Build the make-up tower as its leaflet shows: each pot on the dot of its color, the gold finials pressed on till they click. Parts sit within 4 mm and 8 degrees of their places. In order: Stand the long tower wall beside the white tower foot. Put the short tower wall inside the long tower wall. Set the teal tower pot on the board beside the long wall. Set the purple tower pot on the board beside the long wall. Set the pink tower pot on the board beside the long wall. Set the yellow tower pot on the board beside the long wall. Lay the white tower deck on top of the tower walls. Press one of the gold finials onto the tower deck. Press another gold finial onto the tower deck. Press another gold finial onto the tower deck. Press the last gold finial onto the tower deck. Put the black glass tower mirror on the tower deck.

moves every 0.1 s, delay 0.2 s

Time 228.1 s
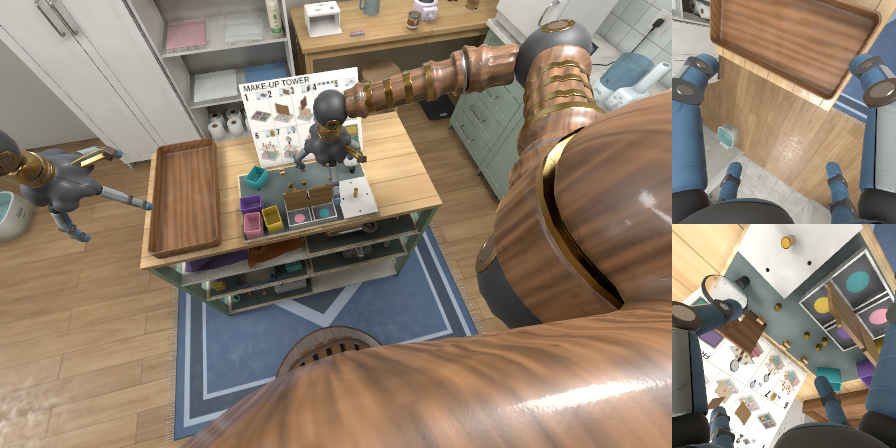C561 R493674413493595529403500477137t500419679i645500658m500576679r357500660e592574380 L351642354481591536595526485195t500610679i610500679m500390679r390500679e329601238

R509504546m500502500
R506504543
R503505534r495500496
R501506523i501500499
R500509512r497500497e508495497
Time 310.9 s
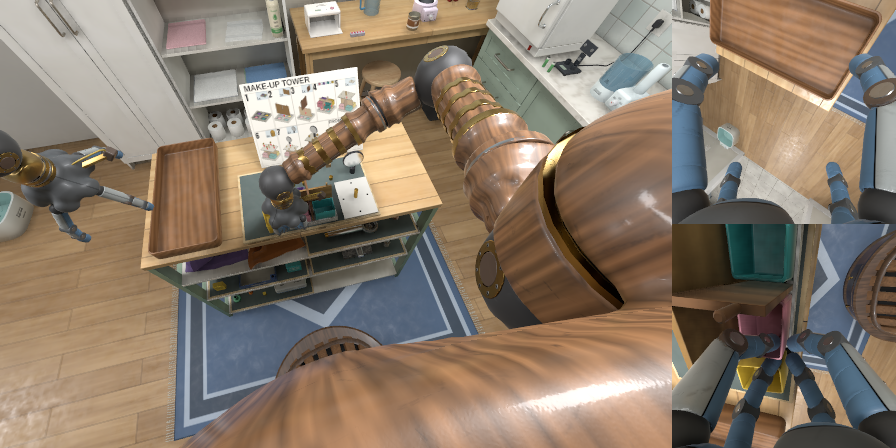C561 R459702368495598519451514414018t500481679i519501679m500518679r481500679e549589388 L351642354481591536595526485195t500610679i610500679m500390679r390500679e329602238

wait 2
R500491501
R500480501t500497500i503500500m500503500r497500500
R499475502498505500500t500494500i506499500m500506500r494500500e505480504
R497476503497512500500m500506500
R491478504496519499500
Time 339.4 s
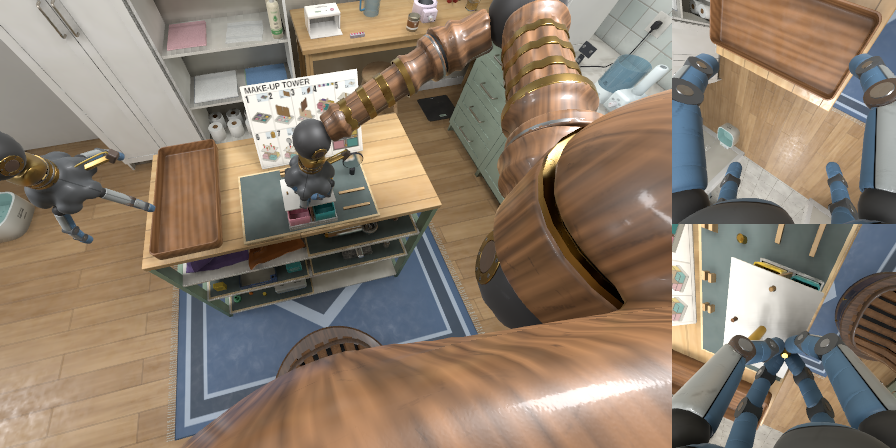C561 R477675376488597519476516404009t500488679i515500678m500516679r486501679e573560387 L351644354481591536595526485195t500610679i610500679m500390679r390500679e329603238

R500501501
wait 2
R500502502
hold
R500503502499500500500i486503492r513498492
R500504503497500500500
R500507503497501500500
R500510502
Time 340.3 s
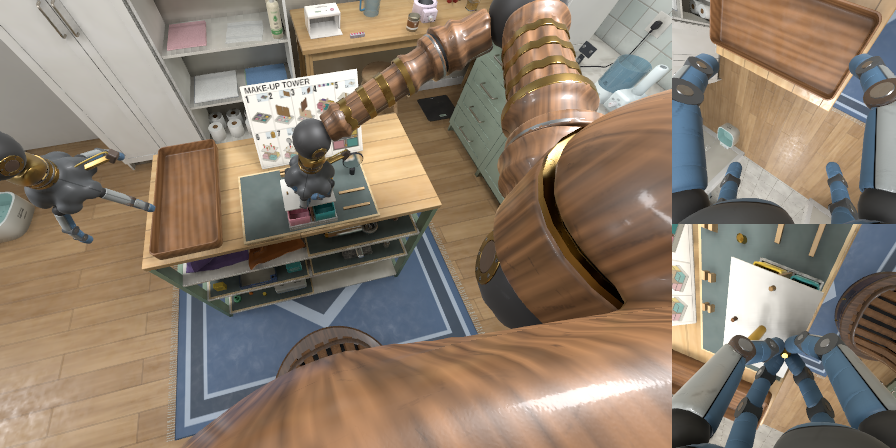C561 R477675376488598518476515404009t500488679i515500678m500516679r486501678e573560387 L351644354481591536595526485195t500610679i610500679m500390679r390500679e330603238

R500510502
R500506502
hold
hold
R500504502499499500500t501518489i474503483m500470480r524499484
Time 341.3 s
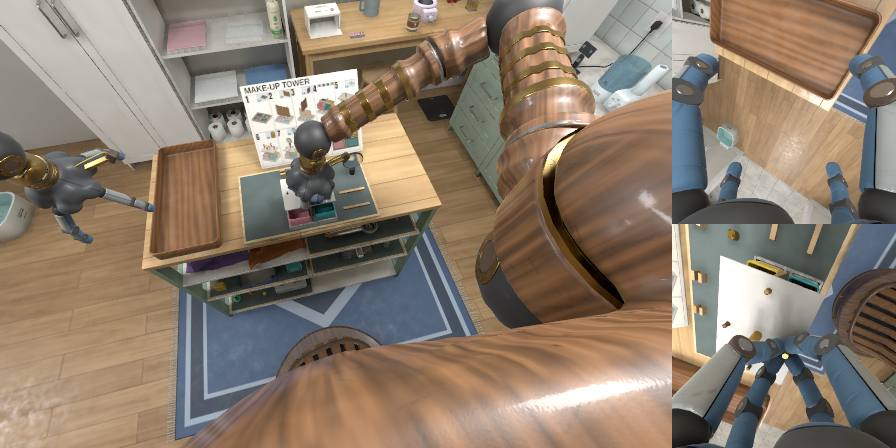C561 R477680377488598515475512404007t500489678i514500678m499516678r487501678e573564387 L351644354481591536595526485195t500610679i610500679m500390679r390500679e329603238

R501515502t501531476
R501517501t500532475i457500462m502454461r544500461
R501518502
R501517502
R501512502
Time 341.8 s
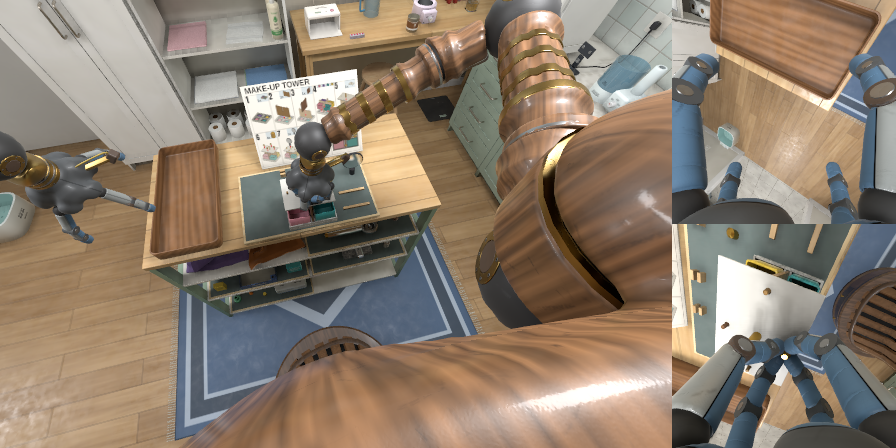C561 R476681377488598516475512404006t500489678i513498677m498515678r487500677e573565388 L351644355481591536595526485195t500610679i610500679m500390679r390500679e329603239

R501507502
R501503502e504491499 Le498498486
R501499502e504489498
R501498501 Le499500487
R500497501
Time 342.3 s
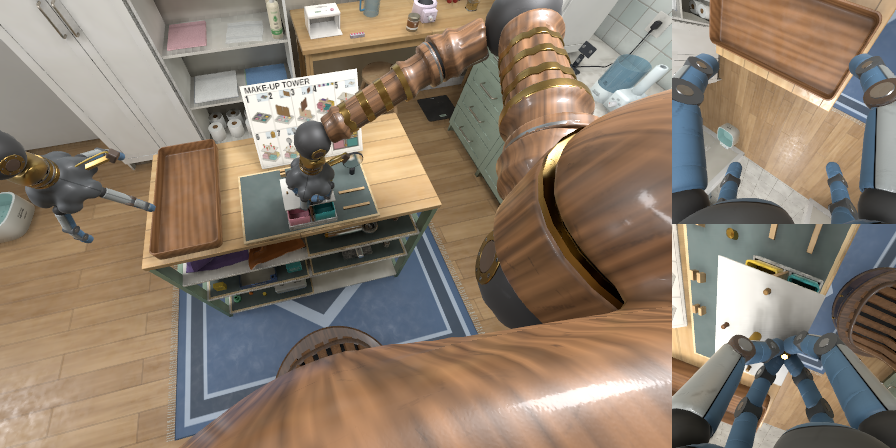C561 R477679377488598515475512404007t500489678i514499677m498515678r487500678e572562387 L351643354481591536595526485195t500610679i610500679m500390679r390500679e329603238

R500497502
hold
hold
hold
R500503501
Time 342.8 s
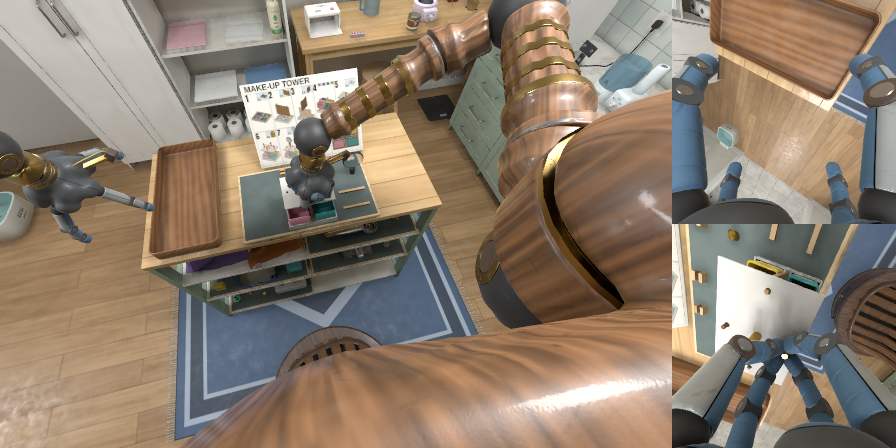C561 R477677376488598515475512404007t500489678i514499677m498515678r487500678e572561387 L351643354481591536595526485195t500610679i610500679m500390679r390500679e329602238

R500505501t500525482i465501474m502463473r535500473
Rt500509495i487500493m501486493r513500493
Rt500499500i500500499m500501500r499500500
Rt500499500i501500500
Rt500499499i501500499m500502499r499500499
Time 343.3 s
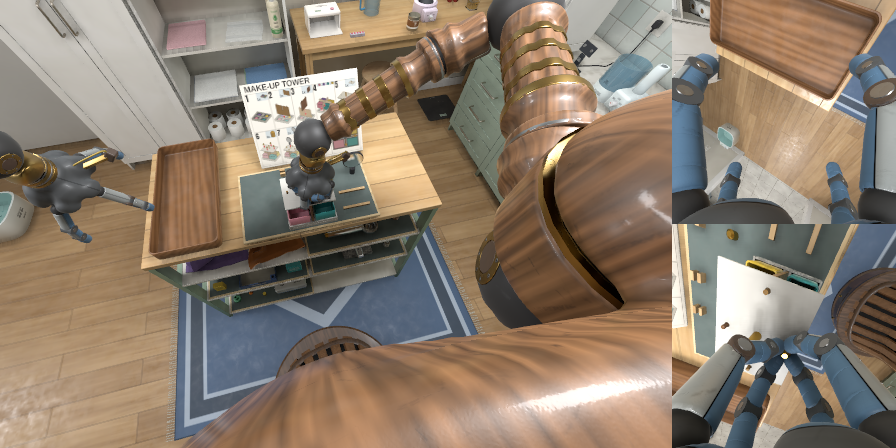C561 R477678376488598515475512404010t500487679i515499678m498516679r486500679e572561387 L351643354481591536595526485195t500610679i610500679m500390679r390500679e329602238

Rt500499499i501500499m500502499r499500499
Rt500494499i505500499m500505499r495500499
Rt500493500i507501500m501506500r494500500
Ri506501501m501504501r495500501
Ri502501502m501501501
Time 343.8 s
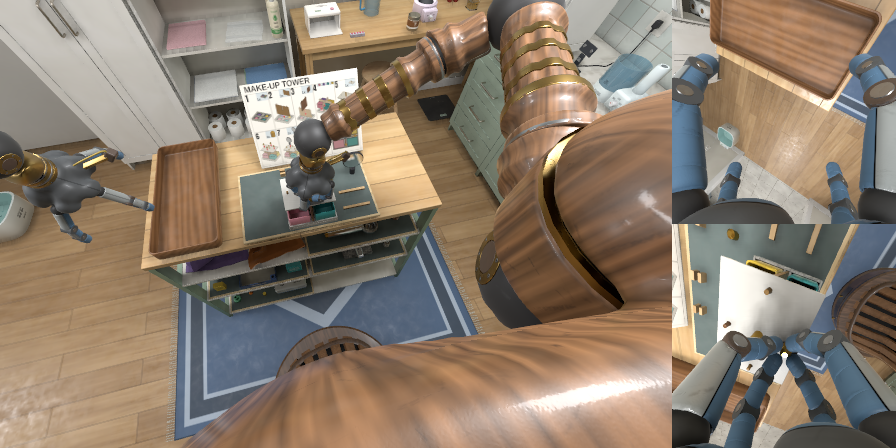C561 R477678376488598515475512404021t500481678i520499677m498521678r481500678e572561387 L351643354481591536595526485195t500610679i610500679m500390679r390500679e329602238

hold
Rm501499500
Rm501499500
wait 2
R501492502t500498500i502500500m500502500r498500500
R501481502
R502478506r498500500
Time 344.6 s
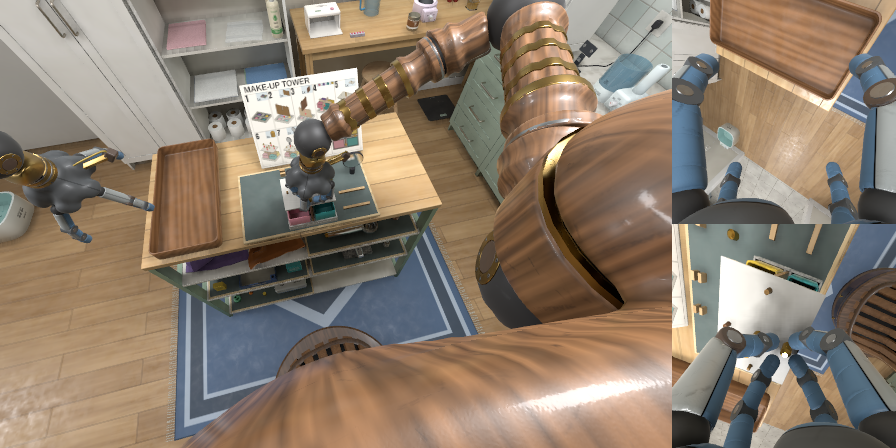C561 R477677376488598515475512404025t500478679i522500679m500522679r478500679e573560387 L351643354481591536595526485195t500610679i610500679m500390679r390500679e329602238

R504481512t500499500
R507485520
R509488529499502499500
R511494538496507497500
R511500545494511496500
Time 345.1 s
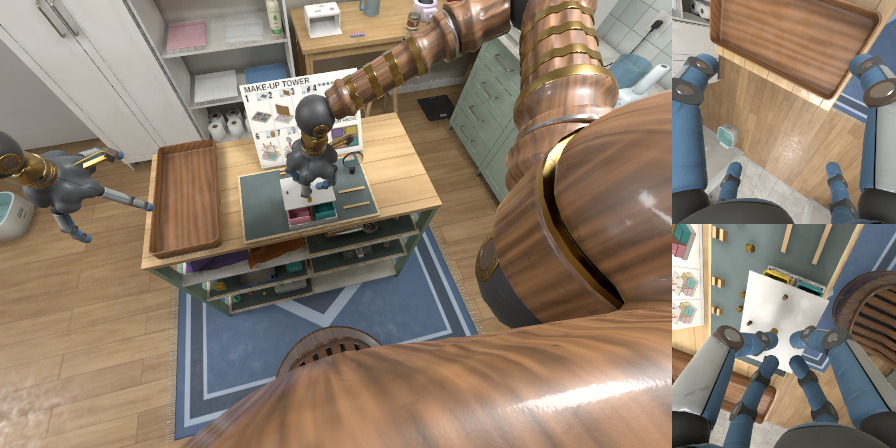C561 R480666384489598515474512404028t500476679i524500679m500524679r476500679e578551385 L351643354481591536595526485195t500610679i610500679m500390679r390500679e329602238

R508509548493515494500
R507516549493518493500e490502503
R506524546494520492500
R506530542494519491500
R506536536495517491500
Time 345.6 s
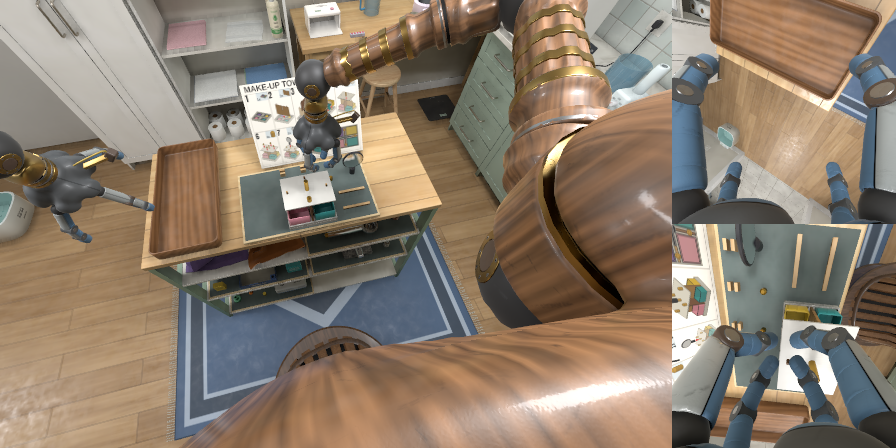C561 R486671408503600503448504415028t500476679i524500679m500524679r476500679e572557387 L351643354481591536595526485195t500610679i610500679m500390679r390500679e329602238

R507541531497515492500e483518503
R507545523499509495500e490515501
R506544516
R505537509
R504528503
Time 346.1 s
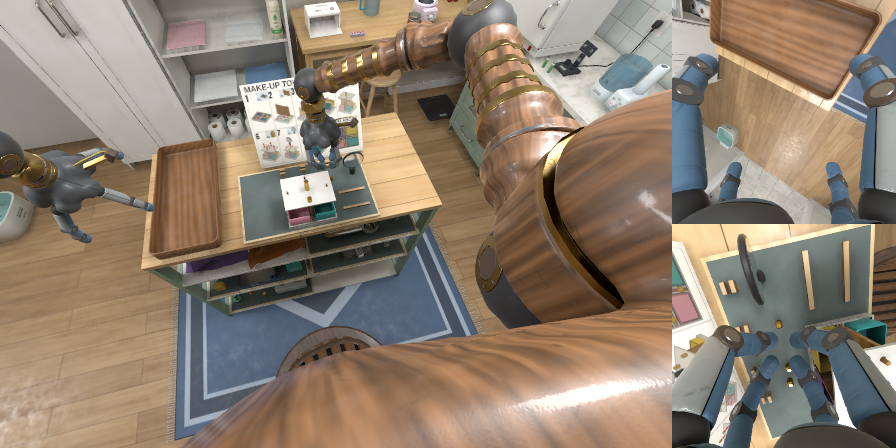C561 R490693421513599494431505428028t500476679i524500679m500524679r476500679e559574389 L351644354481591536595526485195t500610679i610500679m500390679r390500679e330603237

R501516502
hold
R499502502
hold
R500503502
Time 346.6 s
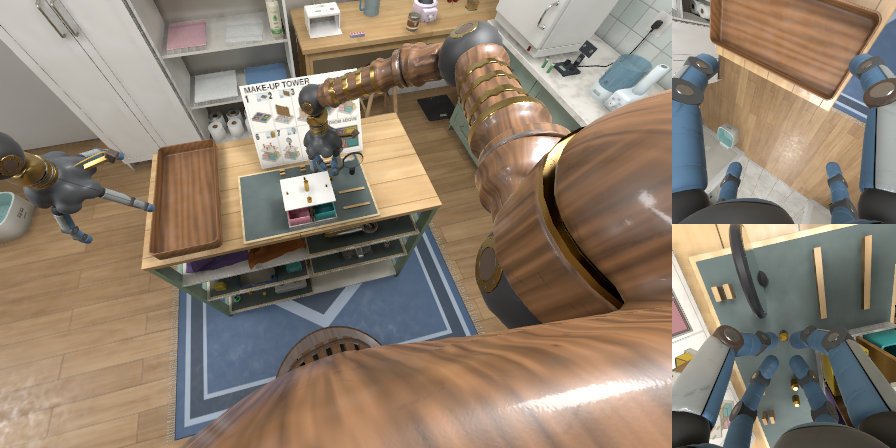C561 R491700421513599495431505428028t500476679i524500679m500524679r476500679e559579389 L351644354481591536595526485195t500610679i610500679m500390679r390500679e330603237

R500510502
R501517502500501500500e511496499
R502521501e508498500
R502521502t500502500i497500500m500497500r503500500e510499499
R501519502t500504500i495500500m500495500r505500500e510498499
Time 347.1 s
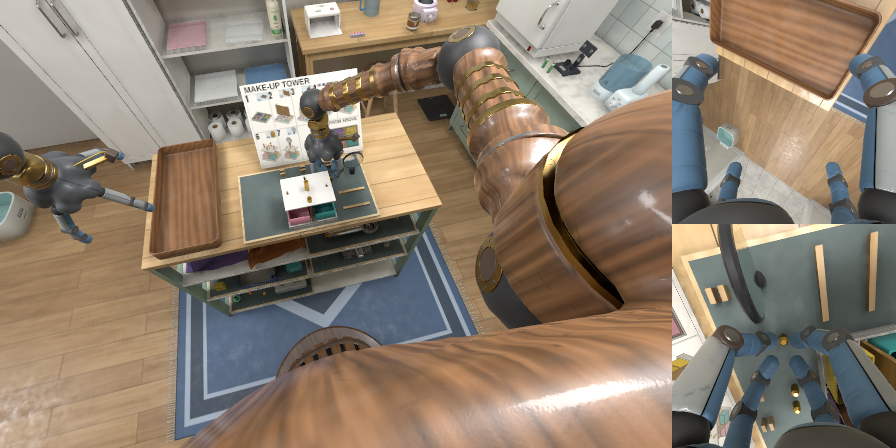C561 R492705421513599495431506428028t500476679i524500679m500524679r476500679e558582388 L351643354481591536595526485195t500610679i610500679m500390679r390500679e329602237

R501514502t500504500i494500500
R501508502t500505500i494500500m500495500r505500500
R500504502t500504500i494500499m500495500r505500500
Rt500504500i494500499m500495500r505500500
Rt500505500i494500500m500494500r506500500
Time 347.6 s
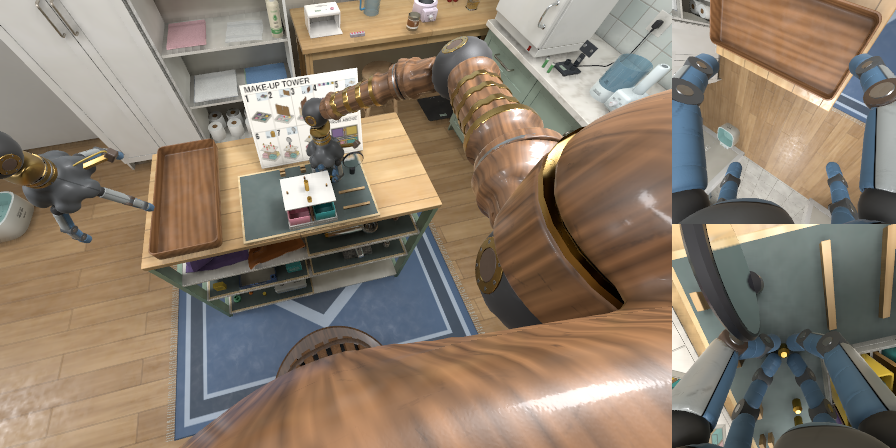C561 R493711421513599495431506428017t500482679i517500679m500518679r482500679e557585388 L351643354481591536595526485195t500610679i610500679m500390679r390500679e329602237

Rt500505500i500500499m500494499r501500499
Rt500501499i496500498m500496498r504500498
Rt500505496i490500494m500491494r510500494
Rt500508494i484500491m500486491r516500491
Rt500510494i484500491m500485491r516500491
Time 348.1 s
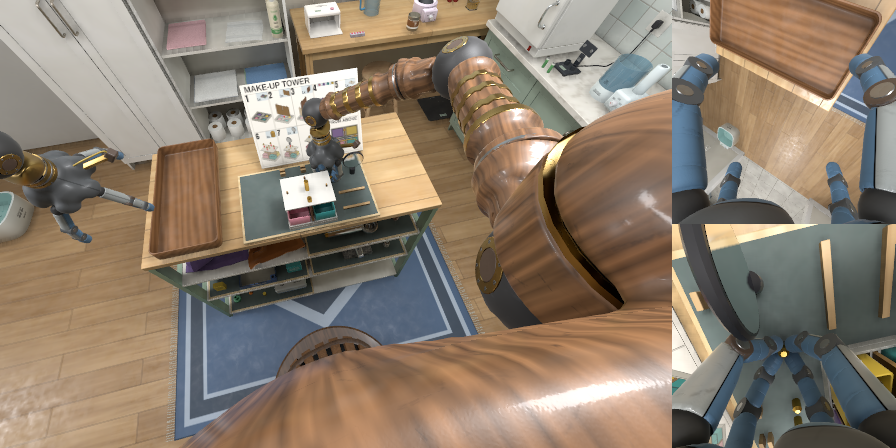C561 R493710421513599495431506428011t500484679i515500679m500515679r484500679e557585388 L351643354481591536595526485195t500610679i610500679m500390679r390500679e329602238

Rt500509495
R498496503
R496486503
R492474503500499500500
R486465501e510463504
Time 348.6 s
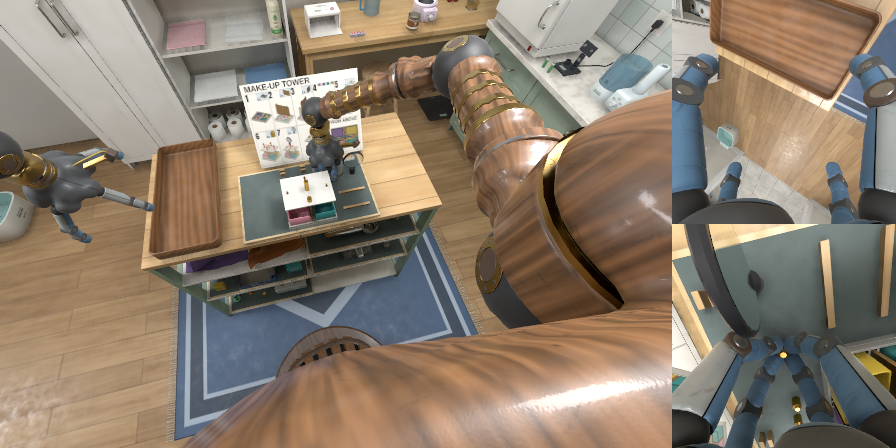C561 R492707421513599495431506428009t500485678i514500679m500514679r485500679e557583388 L351643354481591536595526485195t500610679i610500679m500390679r390500679e329602237

R480461498500495500500e506460504
R476460494500489501500e505461503
R473464489499484501500e503464502
R471468484499480500500e497466502
R470474476499478500500e495469501
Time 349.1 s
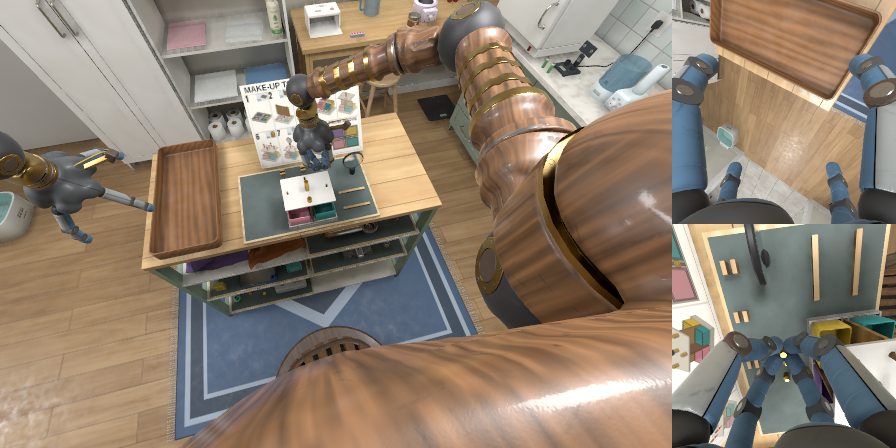C561 R481686418513599498443506418009t500485678i514500679m500514679r485500679e555570390 L351644354481591536595526485195t500610679i610500679m500390679r390500679e330603237

R471478471500477500500e496470500
R473483466500477500500e493475500
R475487462499478499500e492476499
R479491461499480499500e491479499 Le499496488
R482496460499483499500e490483499
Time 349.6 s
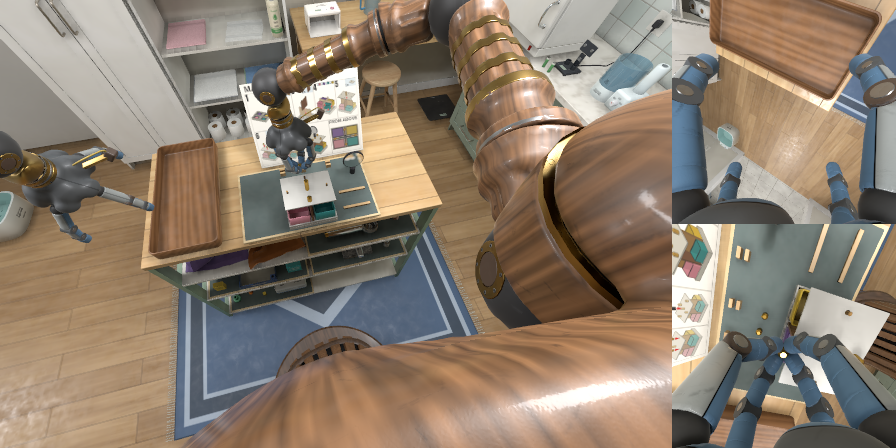C561 R466672400513599504482506402009t500485678i514500679m500514679r485500679e546559390 L351642354481591536595526485195t500610679i610500679m500390679r390500679e329602238

R485498467499488500500
R490504475499494500500
R495506486499498500500
R498511494
R499511500
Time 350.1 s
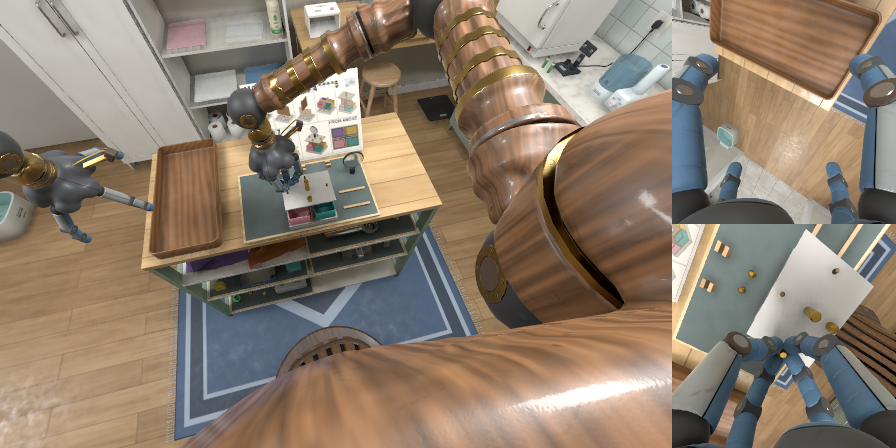C561 R459672384513599506502506400009t500485678i514500679m500514679r485500679e540558391 L351643354481591536595526485195t500610679i610500679m500390679r390500679e330602238

hold
hold
hold
R501503502500500501500
R501505503499500501500
R501509503499500501500
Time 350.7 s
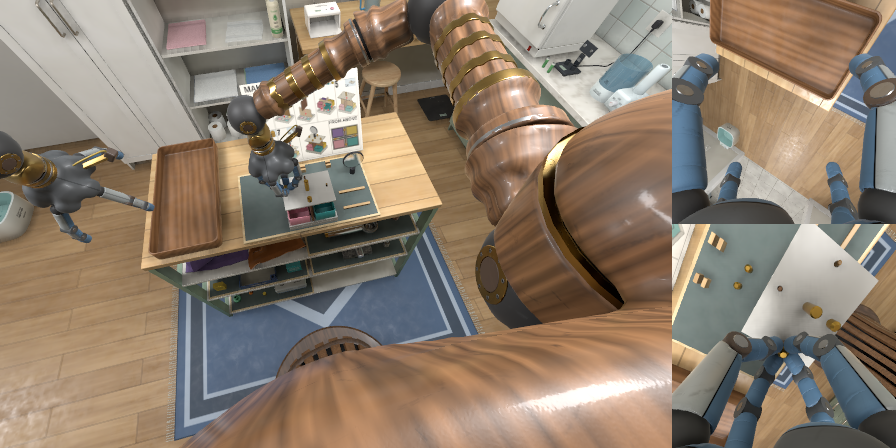C561 R459674383513599506502505400009t500485678i514500679m500514679r485500679e540560390 L351643354481591536595526485195t500610679i610500679m500390679r390500679e330602238

R500511502
R500508501
hold
hold
hold
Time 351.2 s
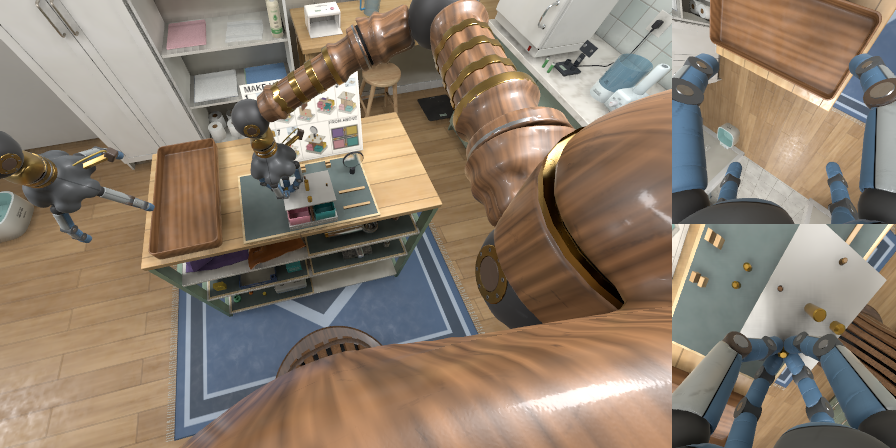C561 R459677383512599505502505400009t500485678i514499679m500514679r485500679e541562391 L351643354481591536595526485195t500610679i610500679m500390679r390500679e330602238

R501504503t500512493i481501488m500482489r520499488
R501505503t500522485i467501475m500468476r534499475e504490500
R500506502t500531477i455501461m500456462r546499461e503490500
R500507502t500531476m500456461r546499459
R500509502m500456462r546499460
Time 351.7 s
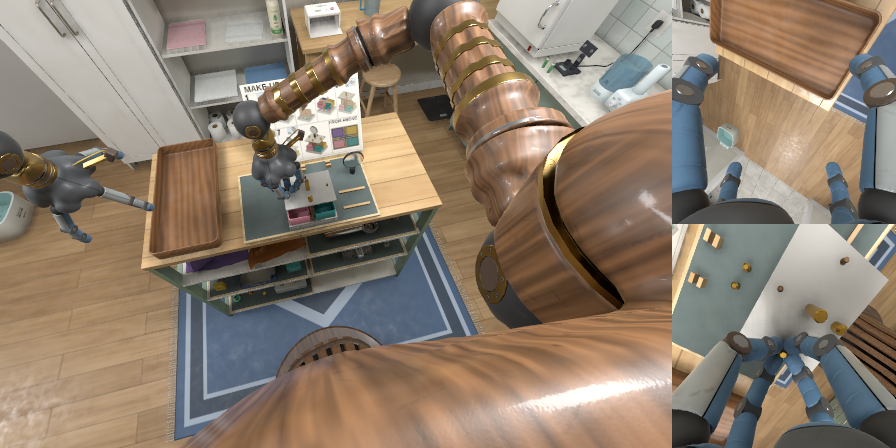C561 R459678383512599505502505400008t500486677i513500678m500513678r485500679e540562391 L351643354481591536595526485195t500610679i610500679m500390679r390500679e330602238

R500512502t500530477
R501515502i456500462r545499461
R501517502
R501517502
hold
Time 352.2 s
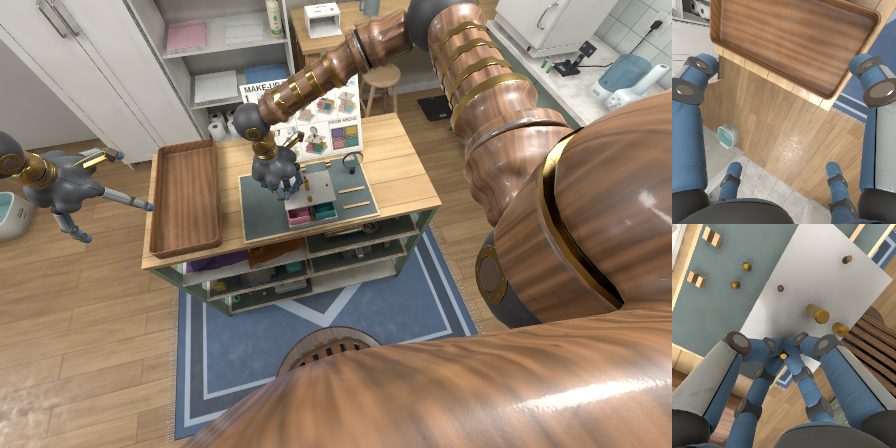C561 R459680384511599505502505400007t500486677i513500678m500513678r486500677e540564391 L351643354481591536595526485195t500610679i610500679m500390679r390500679e329602239

R501512502
R501506502
R501502502
R501499502
R501497502e505485500
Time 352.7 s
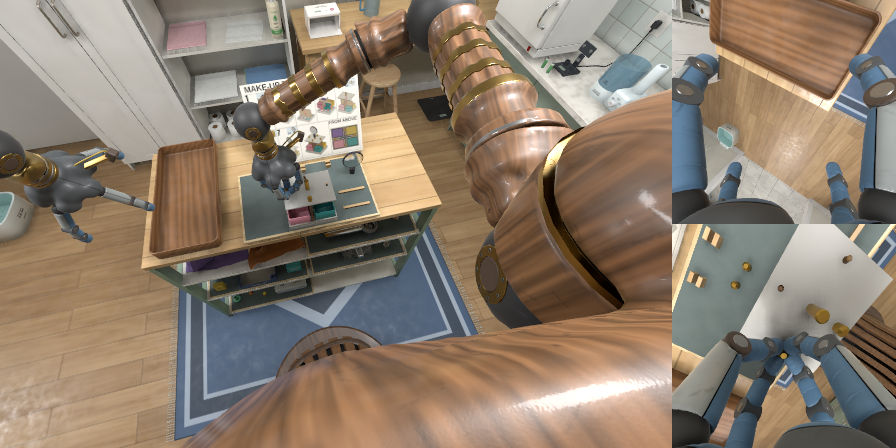C561 R459679384512599505502505400007t500486677i513500678m500513678r486501678e540563391 L351643354481591536595526485195t500610679i610500679m500390679r390500679e329602238

R500496501e505484500
Re505486500
hold
hold
hold
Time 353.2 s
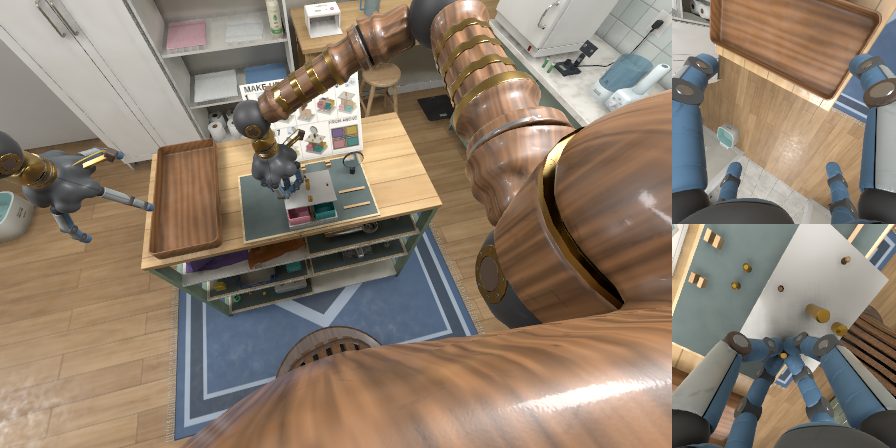C561 R459678383511599505502505400007t500486677i513500678m500513678r486501678e541561391 L351643354481591536595526485195t500610679i610500679m500390679r390500679e329602238

R500503502
R500504502t500523484i464500473m500465473r536500473
Rt500508495i487500492m500487492r514500492
R499502502t500499500i501500500m500501500r499500500
R500502502t500499500m500501500
Rt500499499i501500499m500501499r499500499
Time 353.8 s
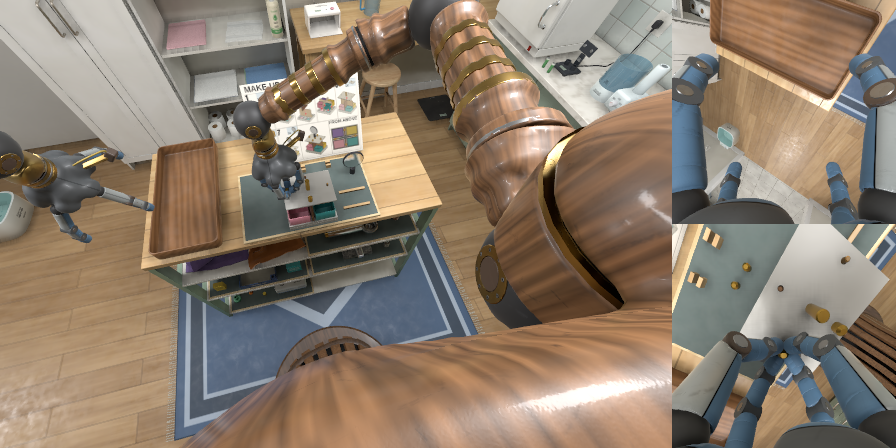C561 R459678383511599505502505400009t500485677i514500678m500514678r485501678e540562391 L351643354481591536595526485195t500610679i610500679m500390679r390500679e330602238

Rt500499499i501500499m500501499r499500499
Rt500497499i503500499m500503499r497500499
hold
Rt500499500i502500500m500502500
Rt500501500
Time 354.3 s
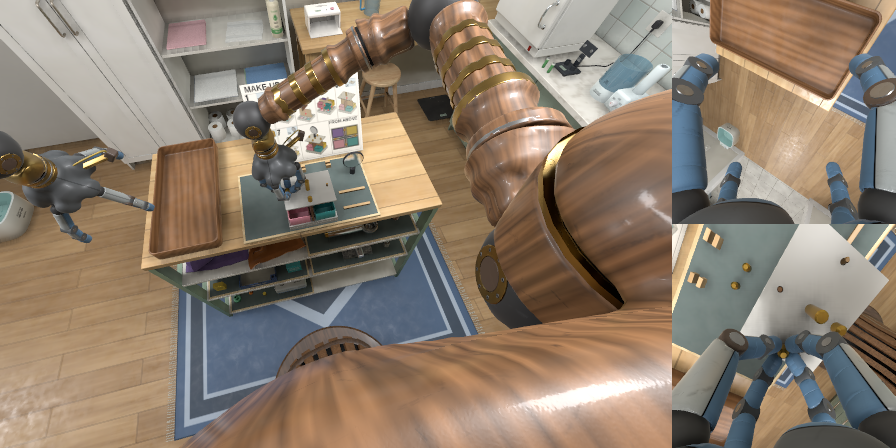C561 R459678383512599505502505400016t500482677i517500678m500517677r481501678e540562391 L351643354481591536595526485195t500610679i610500679m500390679r390500679e330602238

hold
Rr501500500
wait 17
R500494502
R499487503t500497501i505500501m500504501r497500501
R499487505499501500500t500495502m500505501r496500501
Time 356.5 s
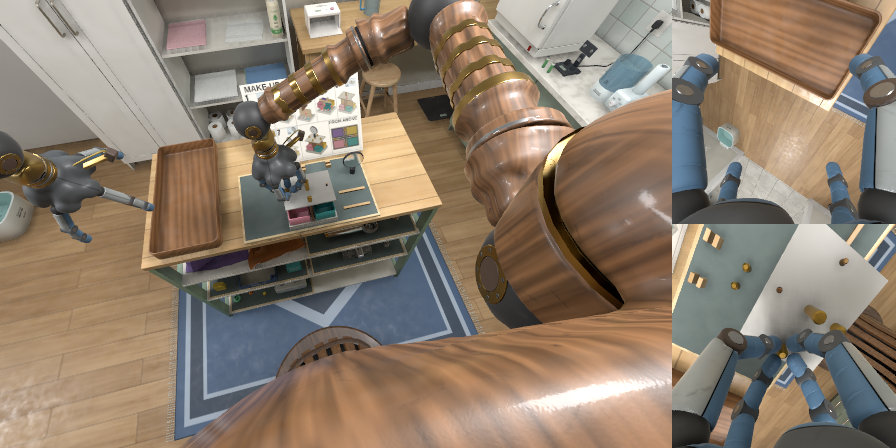C561 R459677383512599505502505400017t500482677i518500678m500518677r481501678e541561390 L351643354481591536595526485195t500610679i610500679m500390679r390500679e330602238

R499492510499503501500i505500501
R497495522498508502500t500497501r497499500e511489500
R495497533497513502500m500502500e510492500
R494502541496517502500t500499500e510498500
R494508542495520502500t500499500
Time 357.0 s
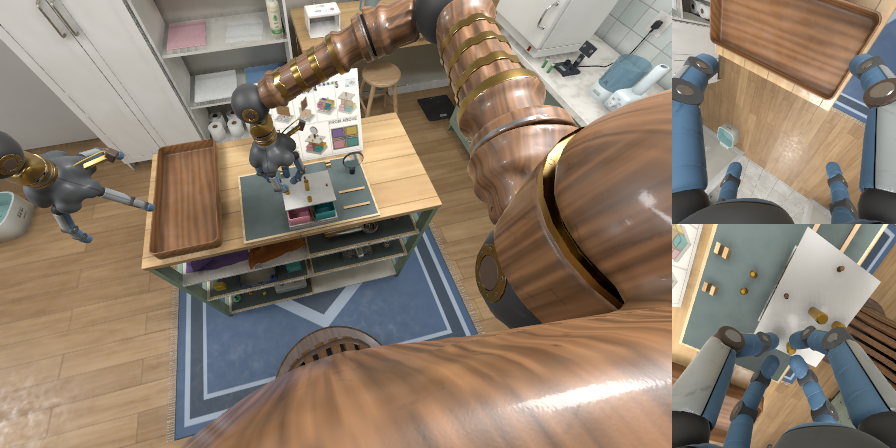C561 R458672392510600501490502401027t500477678i523500679m500523678r477500678e543560391 L351643354481591536595526485195t500610679i610500679m500390679r390500679e330602238

R495514540495520502500i501500500
R497520536496519502500
R499529531496518501500e506515499
R500536527497516501500e502515499
R501542521498510501500e504516498
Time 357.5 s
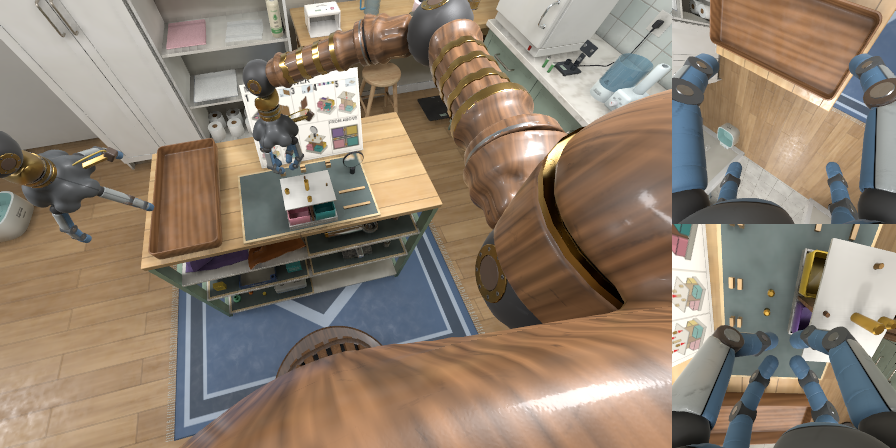C561 R456680410505599488455492411028t500476678i524500679m500524678r476500678e540573390 L351643354481591536595526485195t500610679i610500679m500390679r390500679e329602237

R502543515500504500500
R501536508
R500526503
R500514502
R499506502
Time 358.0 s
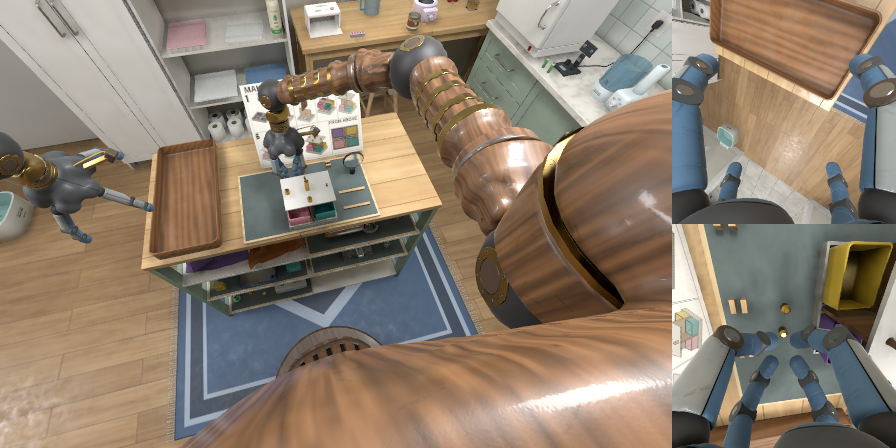C561 R457699415504599486447490416028t500476678i524500679m500524678r476500678e536586387 L351643354481591536595526485195t500610679i610500679m500390679r390500679e330602237

hold
hold
hold
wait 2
R499502504
hold
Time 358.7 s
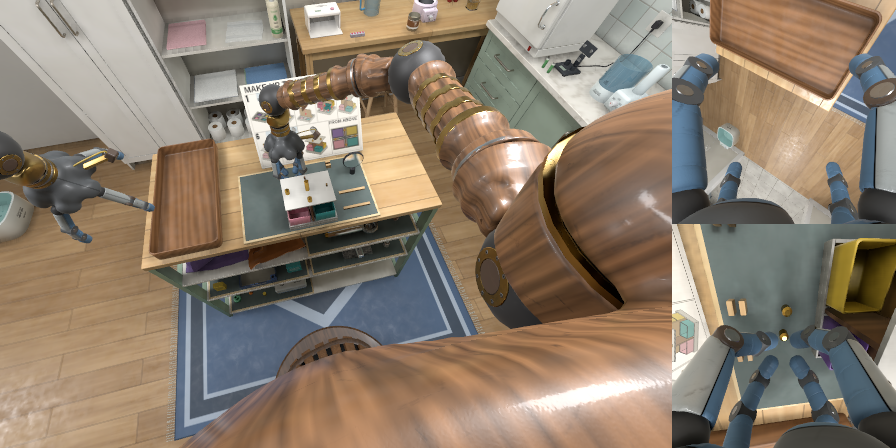C561 R457700415504599487447491416028t500476678i524500679m500524678r476500678e536587388 L351643354481591536595526485195t500610679i610500679m500390679r390500679e330602237

hold
hold
R500510501
R500518500e510496502
R500522500e510498501
R500522500500500501500t500502500i497500500m500498500r502500500e512500501
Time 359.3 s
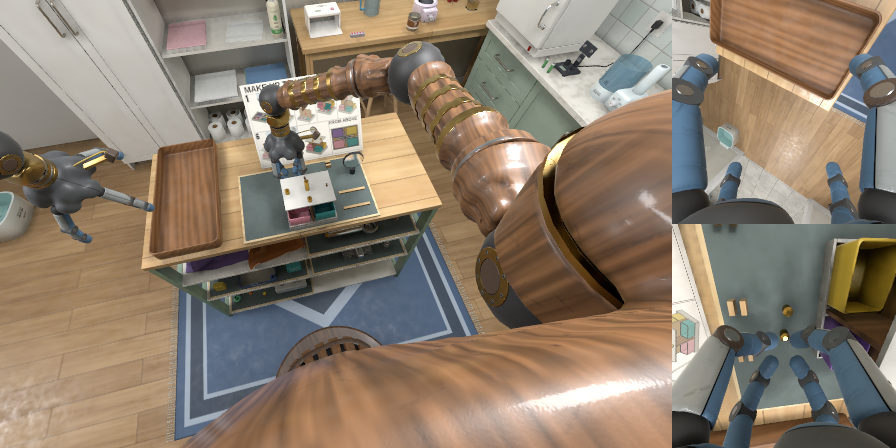C561 R457702415504599487447491416028t500476678i524500679m500524678r476500678e535589387 L351643354481591536595526485195t500610679i610500679m500390679r390500679e330602237

R499519500t500504500i495500500m500496500r504500500e511499502
R499514501
R499509502t500504500i495500500m500496500r504500500
Rt500504500i495500500m500496500r504500500
Rt500504500i495500500m500496500r504500500
